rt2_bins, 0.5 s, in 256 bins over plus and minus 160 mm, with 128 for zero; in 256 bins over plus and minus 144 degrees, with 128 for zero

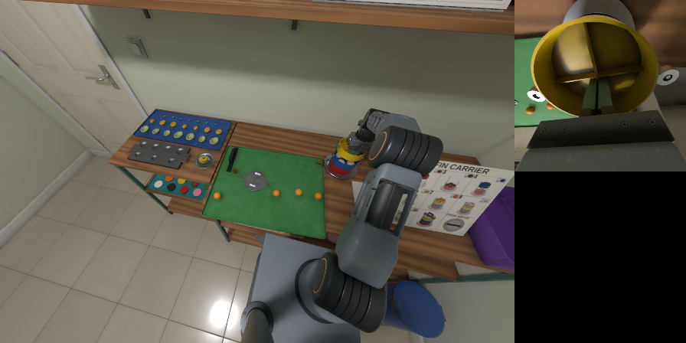R 622 -112 140, 0 0 -100, 16 -99 0, 1. Base. Head 14 55. Camera 9 184 744, 55 14 -82, 25 -97 0

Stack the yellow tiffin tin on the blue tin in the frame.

0 128 128 125 128 128 128 255 128 128 128 128 128
